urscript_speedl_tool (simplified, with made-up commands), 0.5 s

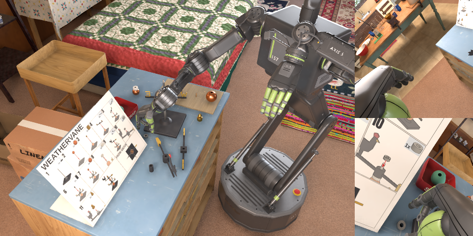R -148 998 985, -2 100 -7, -87 1 50, 29, tips 14 15 128, 23 81 129, 4 38 98, -10 40 66, -21 39 60. L 299 669 777, 0 100 0, 59 0 81, 96, tips 15 12 123, 21 -106 124, 4 -106 125, -13 -107 122, -28 -104 102. Base. Camera 1059, -1 69 72, 100 1 0

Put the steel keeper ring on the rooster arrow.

right: speedl(in_tool([0.000, 0.000, 0.000, 0.00, 0.00, 0.00]), a=5)
right: rq_move(69)
right: set_thumb([0.001, -0.021, -0.004])
right: set_index([-0.007, 0.014, -0.005])
right: set_middle([0.003, 0.008, -0.019])
right: set_ring([0.000, 0.000, 0.000])
right: set_little([0.000, 0.000, 0.000])
left: speedl(in_tool([0.000, 0.000, 0.000, 0.00, 0.00, 0.00]), a=5)
left: rq_move(0)
left: set_thumb([0.000, 0.000, 0.000])
left: set_index([0.000, 0.000, 0.000])
left: set_middle([0.000, 0.000, 0.000])
left: set_ring([0.000, 0.000, 0.000])
left: set_little([0.000, 0.000, 0.000])
set_base([0.000, 0.000, 0.000])
